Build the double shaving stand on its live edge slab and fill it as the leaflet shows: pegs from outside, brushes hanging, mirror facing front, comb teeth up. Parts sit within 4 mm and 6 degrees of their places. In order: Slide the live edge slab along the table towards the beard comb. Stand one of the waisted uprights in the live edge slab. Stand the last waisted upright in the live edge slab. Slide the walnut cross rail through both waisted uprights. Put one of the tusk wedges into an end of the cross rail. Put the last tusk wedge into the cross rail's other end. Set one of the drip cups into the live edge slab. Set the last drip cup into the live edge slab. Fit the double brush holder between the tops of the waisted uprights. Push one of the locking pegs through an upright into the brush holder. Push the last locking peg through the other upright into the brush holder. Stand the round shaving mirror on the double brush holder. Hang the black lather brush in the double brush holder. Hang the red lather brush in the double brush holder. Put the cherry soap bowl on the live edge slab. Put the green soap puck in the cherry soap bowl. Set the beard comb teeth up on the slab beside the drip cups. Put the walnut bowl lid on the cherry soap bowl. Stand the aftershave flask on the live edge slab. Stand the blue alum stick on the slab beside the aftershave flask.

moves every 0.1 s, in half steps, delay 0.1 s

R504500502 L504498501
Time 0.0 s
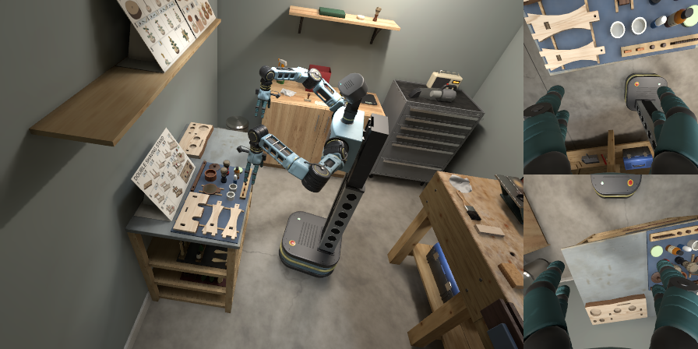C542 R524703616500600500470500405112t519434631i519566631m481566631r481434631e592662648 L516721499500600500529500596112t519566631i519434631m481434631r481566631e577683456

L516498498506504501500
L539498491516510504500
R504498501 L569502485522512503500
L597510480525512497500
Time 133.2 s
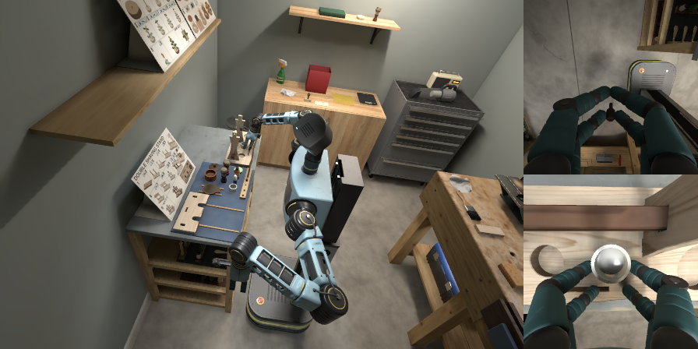C542 R506776624477597506511497599039t518473631i519528631m481523630r481476630e585697592 L508732367500600499510501600000t519506630i519493630m481487631r481512631e574703340

hold
Rm500501500
R500498500t500502499i500496499r500499499
R500492500i500497500r500498500
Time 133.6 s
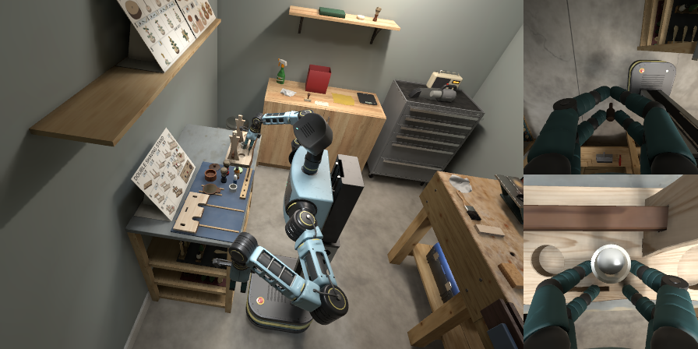C542 R506776624477597506511496599039t518473631i519528631m481524630r481477631e585697592 L508732367500600499510501600000t519506630i519493630m481487631r481512631e574703340

R502488500m500501500
Rt500502500
R502494498t500503500i500494499m500499500r500501500
Rm500498500r500502500
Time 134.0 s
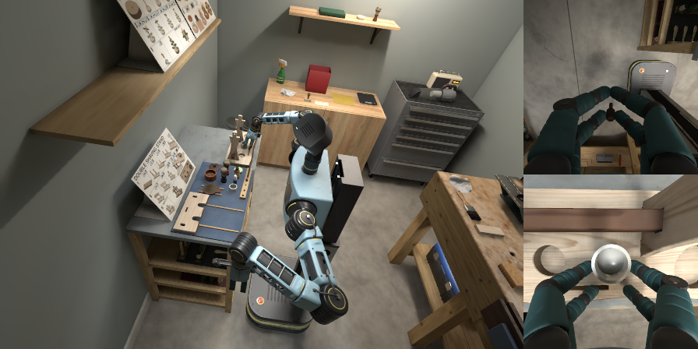C542 R506774624476597506511496599040t518473631i519528631m481525631r481475631e586697591 L508732367500600499510501600000t519506630i519493630m481487631r481512631e574703340

hold
Ri500495499m500499500
Rt500502500i500496499m500501500r500499500
R502502500500502502500i500497499m500502500r500498500
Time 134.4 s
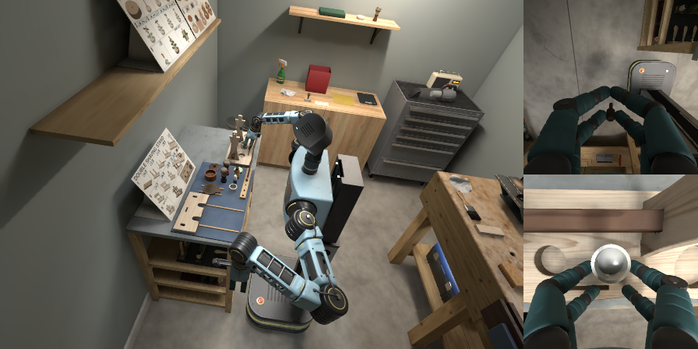C542 R506774624476597506511496599039t518472631i519528631m481523630r481477631e586697591 L508732367500600499510501600000t519506630i519493630m481487631r481512631e574703340

R502508502
R504512502499502504500m500502500r500498500
R502512500
R502512500i500497500
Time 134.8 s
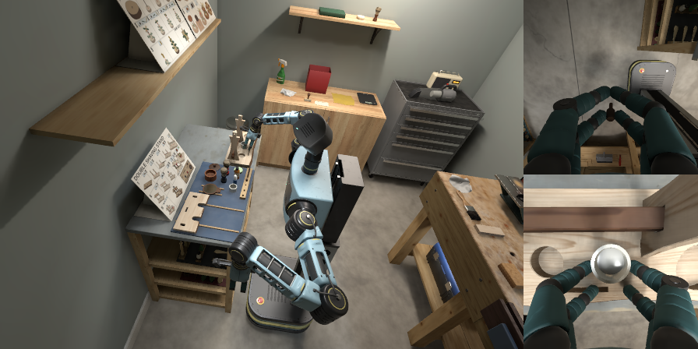C542 R506776625475597506512497599040t518472632i519528631m481525631r481475630e586697591 L508732367500600499510501600000t519506630i519493630m481487631r481512631e574703340

R502498500
hold
hold
hold
